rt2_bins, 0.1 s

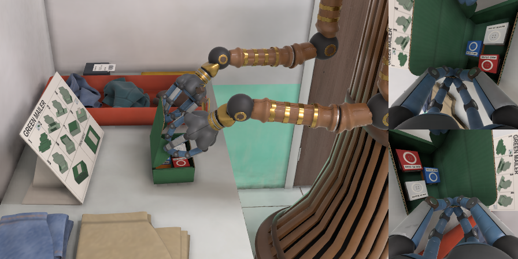R 671 -94 145, 71 31 -64, 57 -78 26, 6, tips 0 -13 179, 12 -2 180, -1 13 178, -13 3 179. L 670 97 145, 71 -30 -64, -56 -78 -26, 5, tips 0 12 179, 12 2 179, -1 -12 179, -13 -3 178. Base. Camera 760 1318 976, -11 -84 -53, -99 12 2

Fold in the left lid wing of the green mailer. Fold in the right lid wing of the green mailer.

0 123 129 122 126 114 128 255 128 128 128 128 128 128 128 128 128 128 128 128 122 128 121 128 115 130 255 128 128 128 127 130 127 127 129 127 128 125 128 128 128 128
